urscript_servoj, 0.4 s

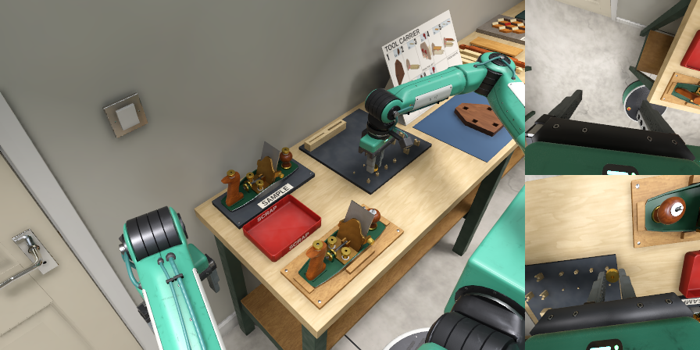R joints 103 40 -90 113 -78 93 -106, 510 -144 112, 0 0 -100, 2 100 0, 24. L joints 161 73 -139 98 110 -109 20, 463 528 260, 0 0 -100, 0 -100 0, 110. Torso joints 507. Base. Camera 90 627 894, 56 -46 -69, -69 -72 -9
servoj([1.7905, 0.7019, -1.5787, 1.9765, -1.3697, 1.6269, -1.8432]) # right
rq_move(198) # right
servoj([2.8163, 1.2733, -2.4176, 1.7104, 1.9209, -1.8942, 0.3511]) # left
rq_move(0) # left
set_torso([0.507])
set_base([0.000, 0.000, 0.0000])

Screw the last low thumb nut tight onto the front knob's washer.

servoj([1.7776, 0.6322, -1.5287, 2.0097, -1.3507, 1.6472, -2.1474]) # right
rq_move(255) # right
servoj([2.8165, 1.2743, -2.4177, 1.7106, 1.9204, -1.8941, 0.3508]) # left
set_base([0.000, 0.000, 0.0004])
